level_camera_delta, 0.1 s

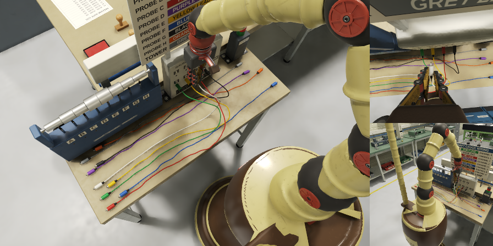R 54 781 514, -1 100 3, 84 0 53, 12. Camera 986, 2 92 40, 100 -2 0

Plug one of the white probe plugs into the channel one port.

R469515500500492501488
